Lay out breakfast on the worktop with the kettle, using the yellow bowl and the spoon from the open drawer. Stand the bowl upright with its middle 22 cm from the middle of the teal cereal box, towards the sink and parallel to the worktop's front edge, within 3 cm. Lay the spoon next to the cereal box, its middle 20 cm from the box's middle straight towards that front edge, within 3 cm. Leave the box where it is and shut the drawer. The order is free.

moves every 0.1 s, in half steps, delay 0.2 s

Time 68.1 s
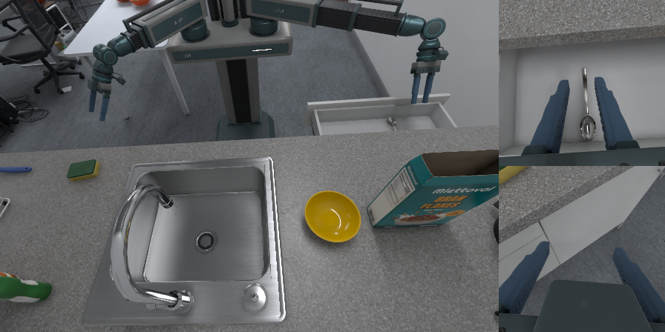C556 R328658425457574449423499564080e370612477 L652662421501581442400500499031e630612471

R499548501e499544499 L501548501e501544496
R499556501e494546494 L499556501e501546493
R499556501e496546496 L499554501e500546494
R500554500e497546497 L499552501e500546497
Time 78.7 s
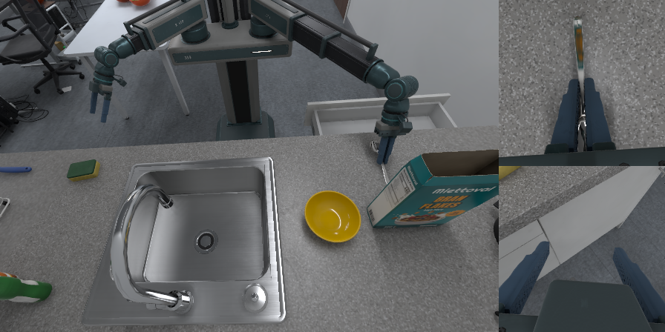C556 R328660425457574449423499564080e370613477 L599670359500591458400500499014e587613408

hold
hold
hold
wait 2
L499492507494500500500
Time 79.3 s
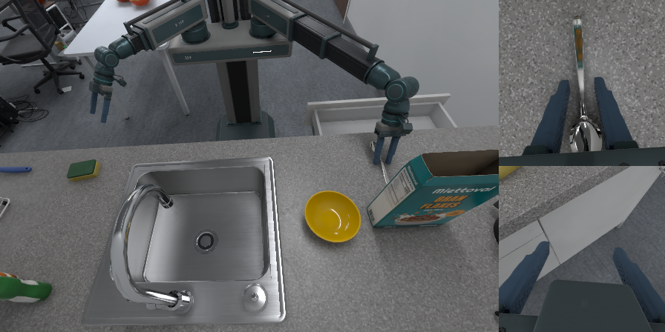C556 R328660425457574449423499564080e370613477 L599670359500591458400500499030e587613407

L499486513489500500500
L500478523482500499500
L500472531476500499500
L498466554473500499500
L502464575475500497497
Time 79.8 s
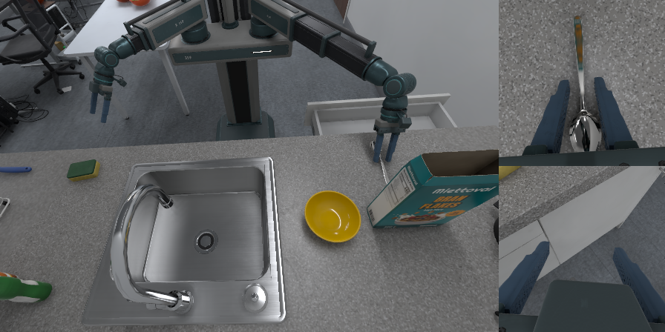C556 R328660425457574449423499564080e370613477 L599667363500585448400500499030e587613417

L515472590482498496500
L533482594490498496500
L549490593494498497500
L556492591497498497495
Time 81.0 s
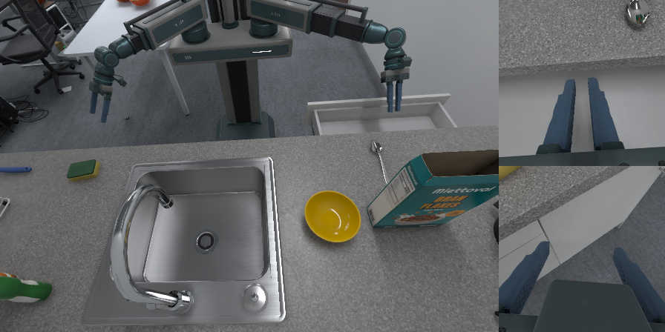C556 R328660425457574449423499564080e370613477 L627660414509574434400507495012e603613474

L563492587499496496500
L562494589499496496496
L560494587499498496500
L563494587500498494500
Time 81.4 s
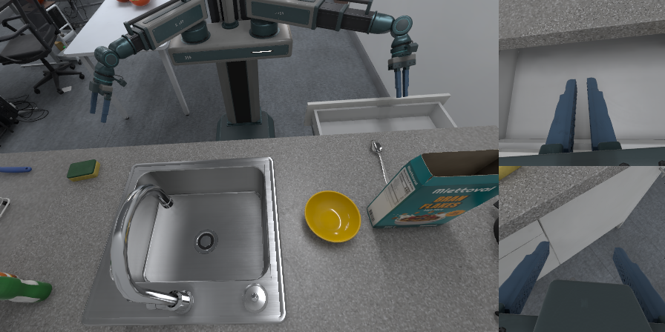C556 R328660425457574449423499564080e370613477 L642659435513573433401510493006e612613489

L562494586499498493500
L559494583499498496493
L553494574499498496500
L544494563499496496500
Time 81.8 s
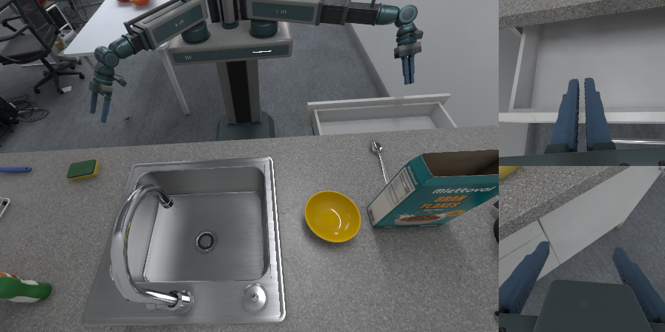C556 R328660425457574448423499564080e370613477 L655658452516571432401514492000e621613504

L534496551
L524496538
L514498520
hold
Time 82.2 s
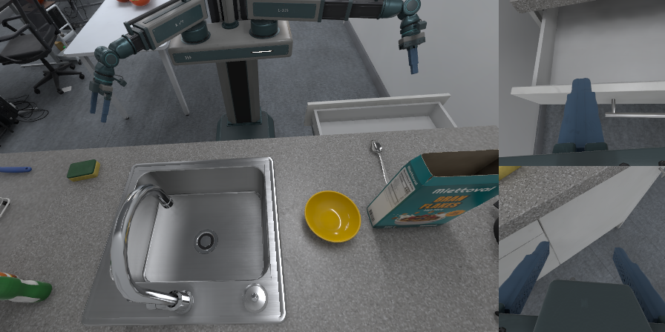C556 R328660425457574449423499564080e370613477 L663657463518571431402516490000e627613513

hold
L499496501
L499498501
R499504501 L499504501
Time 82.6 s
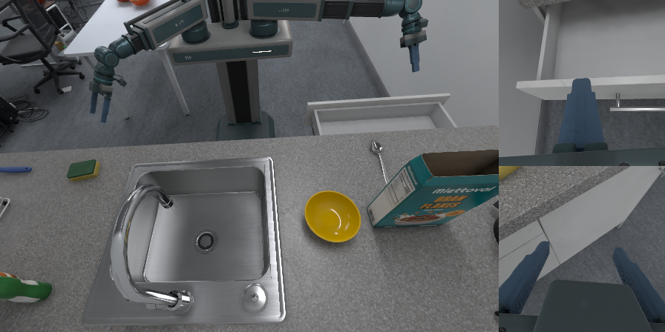C556 R328660425457574449423499564080e370613477 L664657464518570431402516490000e628613514

R499516501e500518500 L500514500e499518499
R499530501e500532500 L500528500e500532500
R500542500e499540499 L500540500e499540499
R500552500e497546497 L499550501e500546497
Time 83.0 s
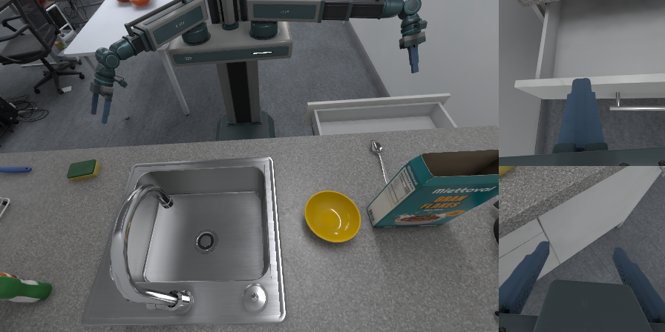C556 R328663425457574449423499564080e370616477 L664661464518571432402516490000e628616514

R500556500e496546496 L499556501e500546494
R499556501e496546496 L499554501499500499500e501546496
R499554501e497546497 L500552500e500546497
R499550501e499546499 L500550500e499546499
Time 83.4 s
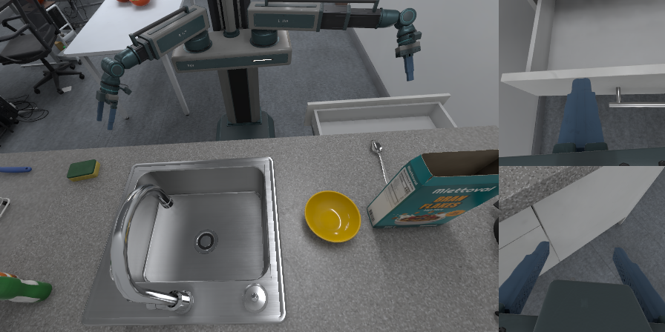C556 R328674425458575450423499564080e370626477 L664671464518572433402516490000e628626513

R500552500e499546499 L500552500e501546499
R500550500e500546500 L499550501e500546500
R499552501e499546499 L499550501e500546500
R499552501e499546499 L499550501e500546500
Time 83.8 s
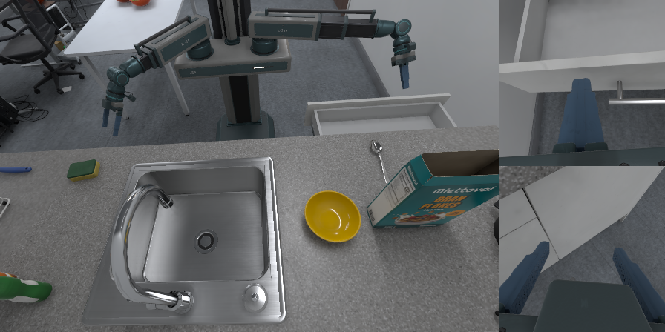C556 R328685425458575450423499564080e370636477 L664683464518572433402516490000e628636513

R499552501e499546499 L499550501e501546499
R500550500e499546499 L500550500e500546500
R500550500e499546499 L500550500e501546499
R500546500e501546501 L500546500e499546501
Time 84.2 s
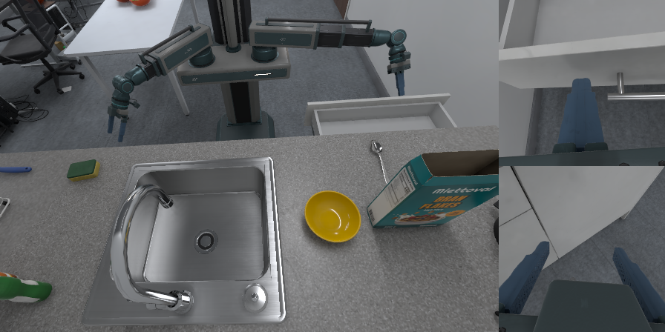C556 R328694425458575450423499564080e370646477 L664691464518572433402516490000e628646513

R499538501e504544504 L499536501e497544506
R499522501e503528503 L499522501e497528506
hold
hold
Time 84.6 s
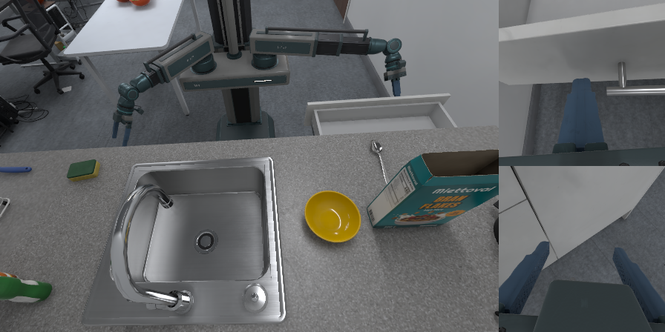C556 R328701425457574448423499564080e370655478 L664699464519571432402516490000e628655514

R500498500
hold
hold
L500498486
L500498469
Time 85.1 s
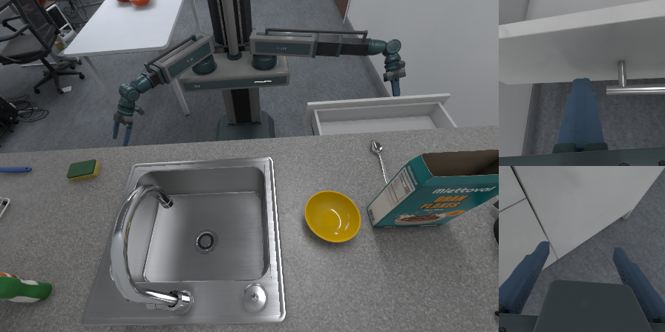C556 R328701425457574449423499564080e370655477 L664699464519571432402516490000e628655514

L501498453
L501498442
L501498428
L500498497500500500510
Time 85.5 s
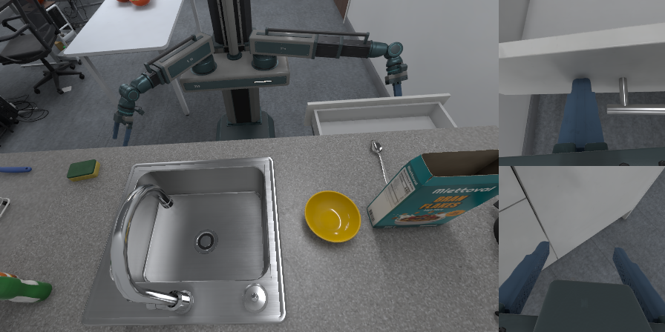C556 R328701425457574449423499564080e370655477 L664699458519571432402516490000e628655509

L499498499500500500505
hold
L499496501
hold
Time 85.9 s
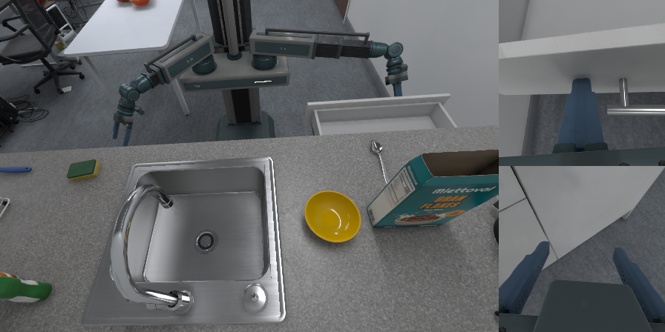C556 R328701425457574449423499564080e370655477 L664699458519571432402516490010e628655508

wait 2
L500498497
L500498494
L500498492
L501498484
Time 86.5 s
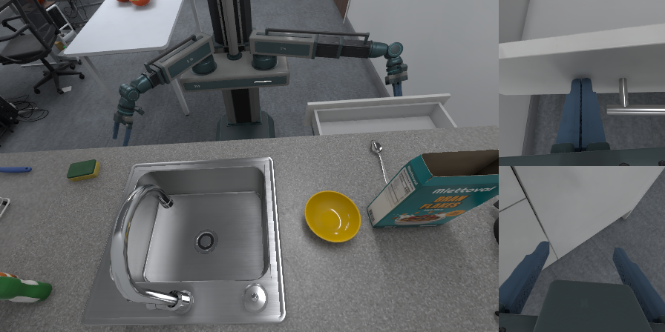C556 R328701425457574449423499564080e370655477 L664699458519571432402516490000e628655508

L500498477
L501498470
L501498465
L501498459
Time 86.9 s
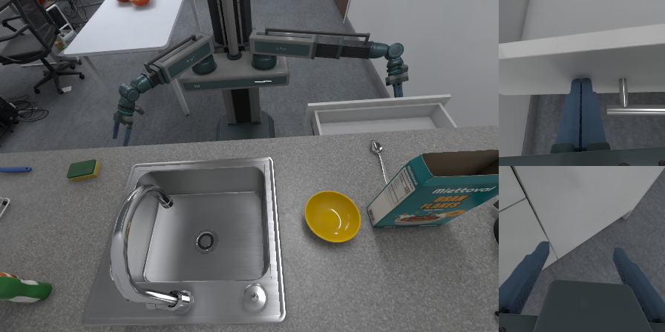C556 R328701425457574449423499564080e370655477 L664699454519571432402516490000e628655505

L501498450
L501498442
L501498434
L501498428
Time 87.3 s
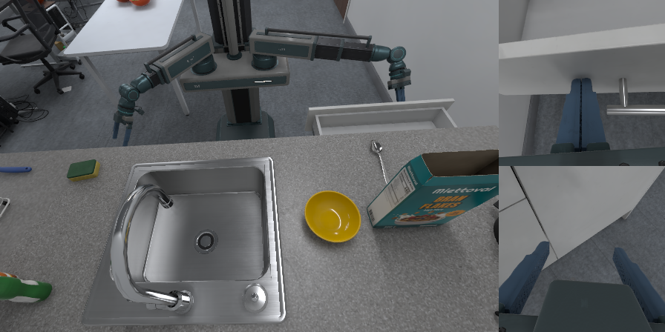C556 R328701425457574449423499564080e370655477 L664699445519571432402516490000e629655497

L502498424
L502498418
L502498415
L502496415
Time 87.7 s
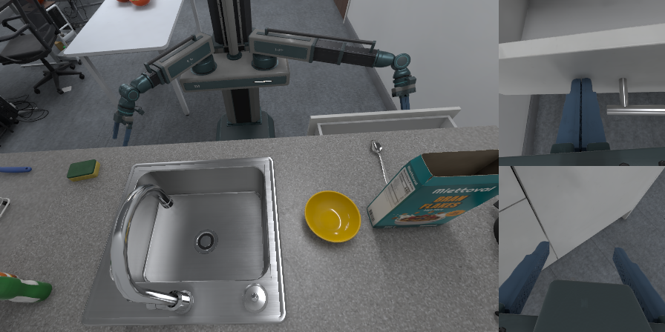C556 R328701425457574449423499564080e370655477 L664699432519571432402516490000e630655484

L504496417
L504496417
L504496419
L502496424
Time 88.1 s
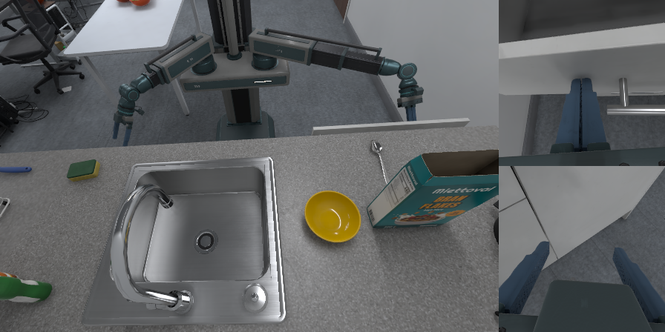C556 R328701425457574449423499564080e370655477 L664699413518571432402516490000e631655469

L504496431
L502496438
L502496446
L502496452
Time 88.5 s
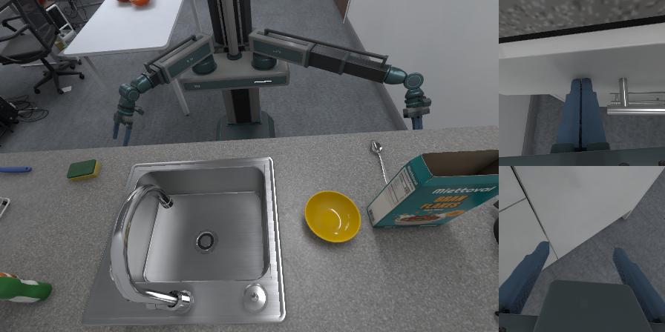C556 R328701425457574449423499564080e370655477 L664699398518571432402516490000e632655456

L502496460
L501496467
L500496477
L500496486
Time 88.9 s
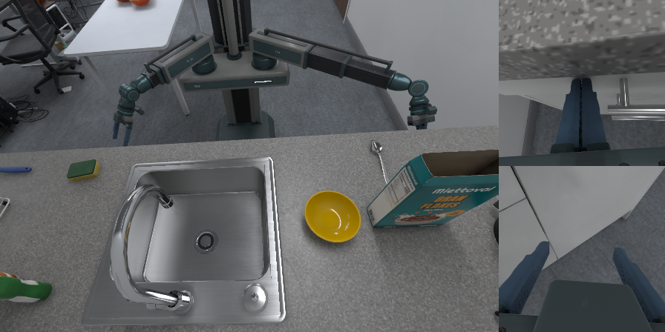C556 R328701425457574449423499564080e370655477 L664699389519571432402516490000e633655448

L499496493
L500496494
hold
hold
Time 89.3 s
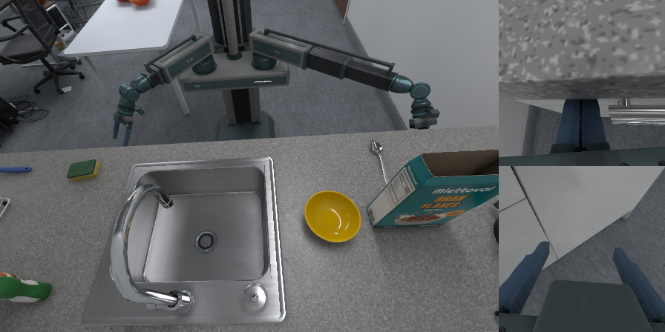C556 R328701425457574449423499564080e370655477 L664699388519571432402516490000e633655447

L500496514
L499496535
L498496568
L497496586500500500540
L497496595500500500540
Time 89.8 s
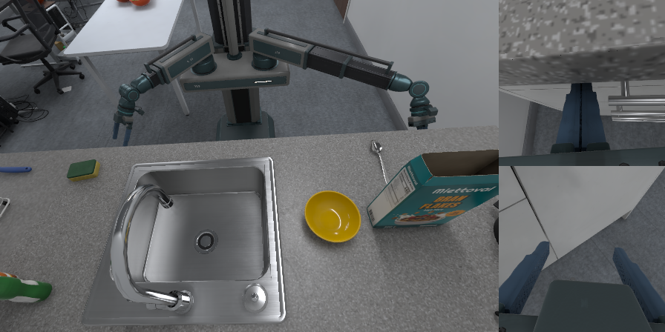C556 R328701425457574449423499564080e370655477 L664699395519571432402516490000e633655453

L497496595500500500540
L498496591500500500540
L498498582500500500540
L499498566500500500540
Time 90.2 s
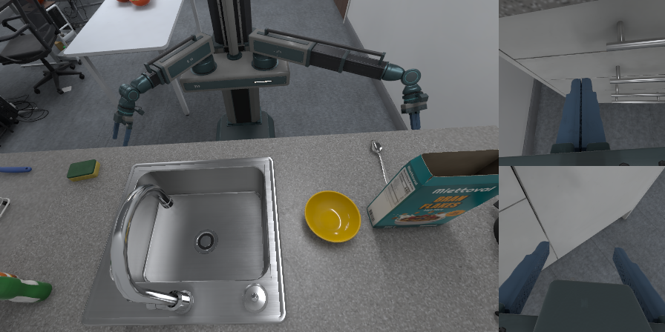C556 R328701425457574449423499564080e370655477 L664699414519570431402516490011e631655471

L498498548500500500540
L497498525500500500540
hold
hold
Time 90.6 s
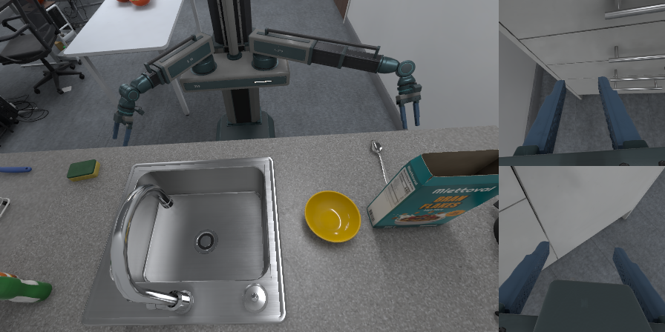C556 R328701425457574449423499564080e370655477 L664699425519570431402516490042e630655480

hold
hold
hold
hold
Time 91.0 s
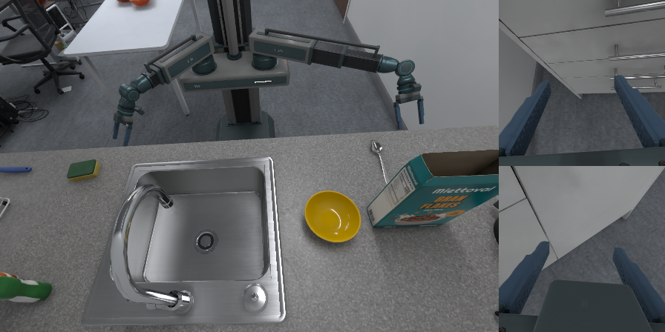C556 R328701425457574449423499564080e370655477 L664699425519570432402516490080e630655480

L500498503
hold
hold
hold
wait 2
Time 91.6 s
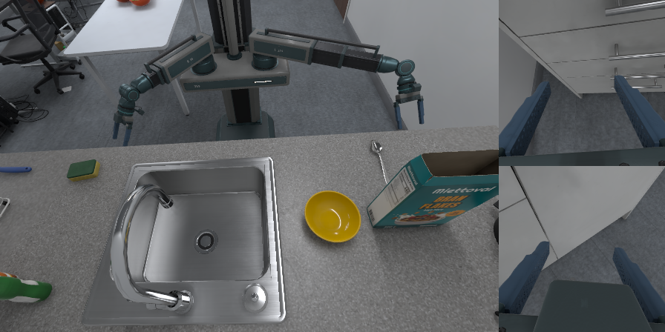C556 R328701425457574449423499564080e370655477 L664699425519571432402516490080e630655480

hold
hold
hold
hold
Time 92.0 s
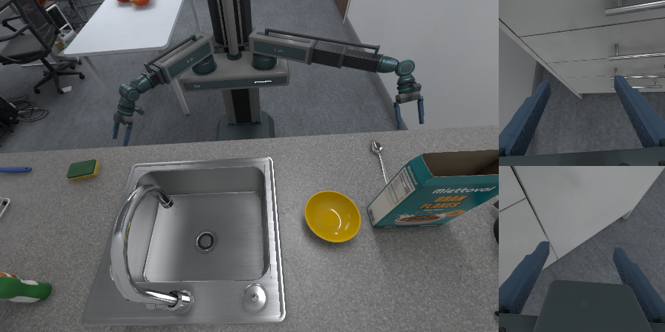C556 R328701425457574449423499564080e370655477 L664699425519571432402516490080e630655480

hold
hold
hold
hold
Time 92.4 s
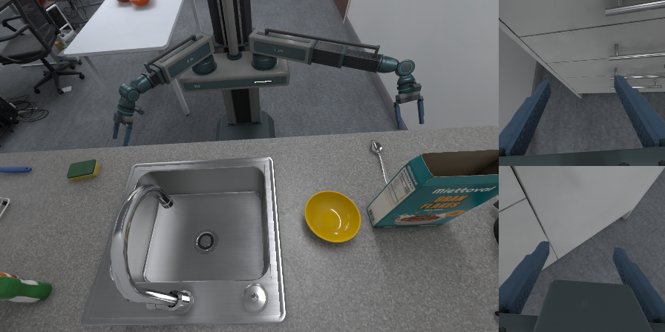C556 R328701425457574449423499564080e370655477 L664699425519571432402516490080e630655480

done
